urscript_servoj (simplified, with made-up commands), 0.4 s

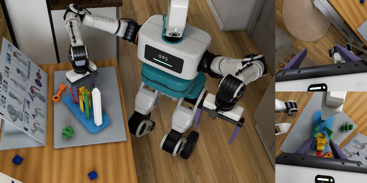R joints 128 42 -112 91 118 -95 -25, 471 -235 140, 0 0 -100, 94 -35 0, 75. L joints -32 146 46 55 130 -112 10, 473 372 305, 0 0 -100, 0 -100 0, 128. Torso joints 195. Base. Camera 1254 446 1352, -58 -30 -76, -50 86 4
right: servoj([2.2363, 0.7255, -1.9531, 1.5816, 2.0570, -1.6494, -0.4315])
right: rq_move(105)
left: servoj([-0.5566, 2.5460, 0.7965, 0.9552, 2.2636, -1.9622, 0.1735])
left: rq_move(0)
set_torso([0.195])
set_base([0.000, 0.000, 0.0000])

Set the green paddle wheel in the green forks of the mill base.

right: servoj([2.2640, 0.7154, -1.9301, 1.5151, 2.0750, -1.7171, -0.4467])
right: rq_move(89)
set_base([0.000, 0.000, -0.0003])
